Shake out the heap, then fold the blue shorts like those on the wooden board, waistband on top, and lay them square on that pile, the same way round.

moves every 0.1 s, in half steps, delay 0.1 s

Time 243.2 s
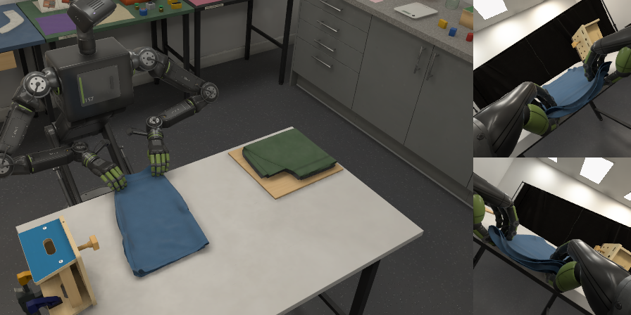C538 R406825620558572463551432448012t516538622i521563624m504567624r487565622l472566609e301798609 L435823639506578437473562574013t516462621i521438624m504431624r487435622l472433610e478794743

R502492500516500515500t500499500i500499500r500497500l500498500 L500492498518500505500i499510497m500505499r500502500l500502500
R500492502514500514500t500502500m500498500 L500492498518500505500t502486494i500512497m500505499r500503500l500503500
R500492500514500512500t500504500i500498500e513484482 L502492498514500506500i500513496m500505499r500503500l500503500
R500492498512500512500t500505499i500497499m500498499e513482482 L502492500512500506500t502486494i500514496m500505499r500503500l500503500
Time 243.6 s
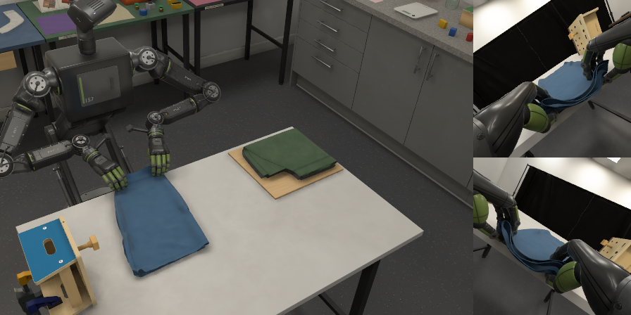C538 R406824621549583472558445440014t516536622i521563624m504566625r487562622l472564609e303795606 L435822639502585448470550581003t516455620i520439624m504437624r487438622l472436610e481791739

R500492498512500512500t500506498i500496499m500498499r500498499l500499500 L500492500512498504500t502484492i499515495m500505498r500503500l500503500
R500492500510500512500t501506498i500496499m500497499l500498500 L500492498512500504500m500506498
R500492500510500510500t501505499 L500494498510500504500t502483492i499515495r500502500l500502500
R500492500508500508500t501506498i500496499m500498500 L500494500508500502500i500516494
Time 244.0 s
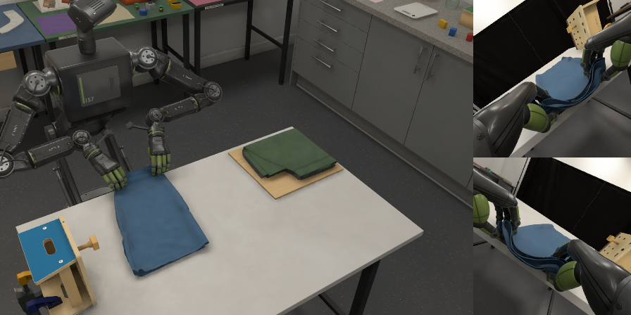C538 R406823620541589480563457435006t516541621i521560624m504563624r487561621l472563609e306792603 L435821638499590456468541585002t517455620i521439625m504438624r487441622l472439610e482789735

R500494500506500506500t501507498i500495499m500498500r500498500l500499500 L500494500506500502500t502482491
Rt501508497i499494499m500497500 L500494502504500502500t502482491i499516494m501506498r500502500l500501500
Rt501509496i499494498r500498500l500499500 Lt501484493i498515495m501505499
Rt501511496i499492498m500496499r500498500l500498500
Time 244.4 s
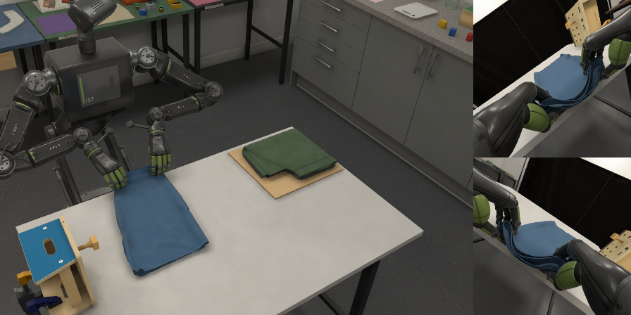C538 R406822620537592484565463433004t516542622i521560624m504561624r487560622l472561609e307791602 L435821638497592461468537587001t517456621i522440625m504439624r487442622l472441610e483788733

Rt501512496r500498500 Lt501482492i499516494m500505498l500501500
Rt501513495i500491497 Lt502480491i500517494m500506498r500501500
Rt502514494i500490496m500496498r500498500l501499500 L500500500t502480490i500518493l500501500
Rt502515494m500495499r500498500l501499500 Lt502480490m500507497r500501500
Ri500489496 Lt501479489r500501500l500501500
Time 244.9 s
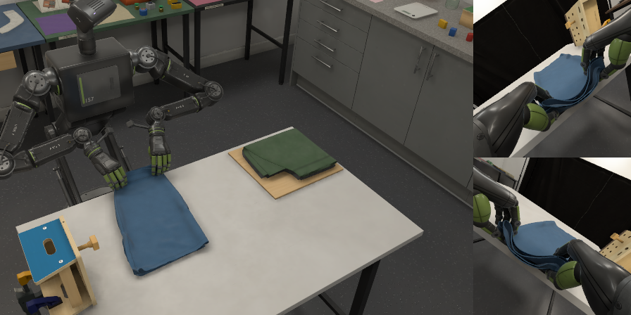C538 R406822620537592484565462434003t516542622i521559625m504560624r487558622l472559609e307791602 L435821638497592461468536587001t517455621i522439626m504440625r487444622l472442610e483788734

Rt502516493m500495498l500499500
Rt502517492i499488496m500494497r500498500
hold
Rt502518492i499487496 Li497519493
R498496500t502519491 L498496500
R500490500502500502500i499486495m501494498l500499500 L500490500502500500500r500501500
R500484498504500504500t502521491i499485495m501493498 L502484498504500500500l500501500e510486488
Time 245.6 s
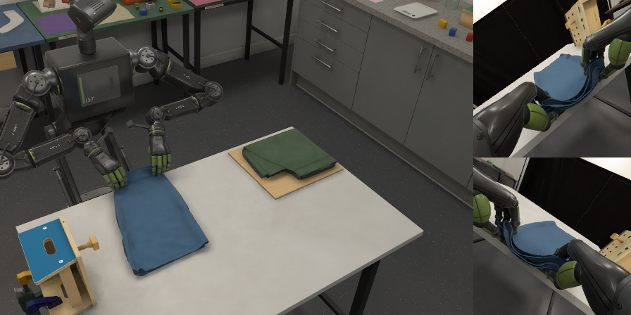C538 R406822620537592485565463433002t516543622i521559625m504560624r487556622l473558609e307791602 L435820638497592461468536587000t516455621i520440626m504440624r487445622l472443609e483788733

R502480496t502521490i499485494 L504480496
R504476494502500502500t502522489m500492497r501498499l500499500 L506478494504500502500m501507497
R506474492502500504500t502523489i499483494 L506476492504500502500
R506474490502500504500t503524488l500499500 L506474490504500502500
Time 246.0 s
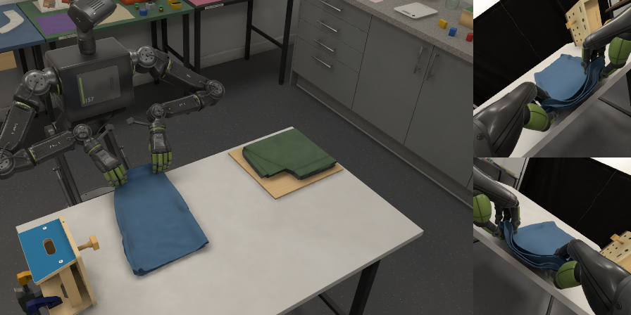C538 R407818619535593487566466433002t516543622i521559625m504559625r488555622l473557609e309789600 L436816637496593464467533589000t516455621i520440626m504441624r487446622l472444609e485785731

R506472492504500502500i499483493r500499500 L506472490
R506470490504500502500t503525488m501491497l500499500 L508472488504498500500
R508468488504500502500i499483493 L508470488504498502500
R509464484504502502500r500499500e513474484 L511466484504498504500
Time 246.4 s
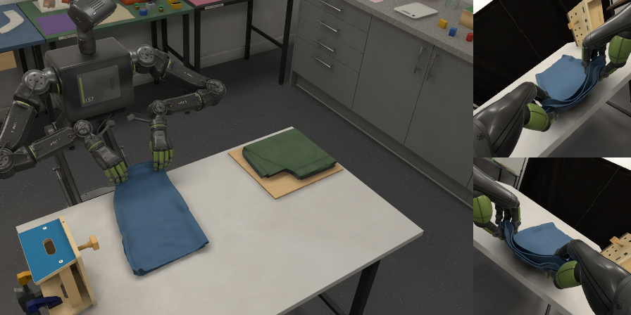C538 R408812617533594489566469432002t516543623i520559625m504559625r488554622l473555609e311785598 L437811635496594466467530589000t516455621i520440626m504441624r487446622l472444609e486783727

R511462482504502502500i500482493m500491496e513470482 L513462480
R513460478504502502500l500499500 L515460478502498502500
R513458476504502502500 L515460476504498504500
R515456474504500500500r500499500 L515458474504498504500
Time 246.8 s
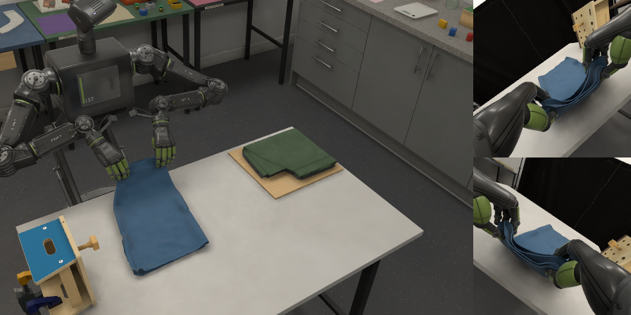C538 R411804612531595492566473430002t517543623i522559626m504559626r488553622l472555609e314780594 L440803630493595468465527589000t516455621i520440626m504441624r487446622l472444609e488778723

R515458472504500500500 L515460474
R515460472506502502500 L517462473502498502500e507472478
R515464474506502502500 L517464471504498504500
R515466474504502502500 L517466471504498504500
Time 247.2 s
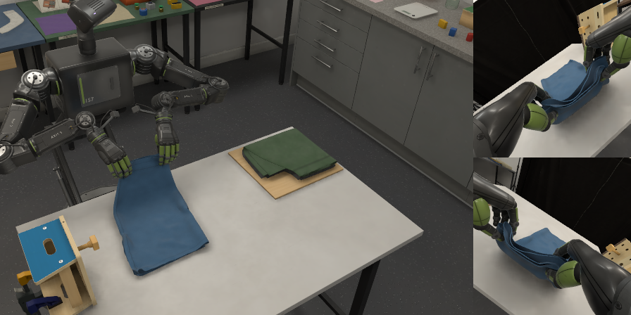C538 R415796606530595496565477428002t517543623i522559626m504559626r488553622l472554609e317774592 L444794624491595471463524590000t516455621i520440626m504441624r487446622l472444609e490773717

R517466471504502502500 L519468471504498504500
R517468471504504502500 L519468471504498504500
R517470469504504502500 L519468469504498504500
R519468467506502502500 L519470469504498502500
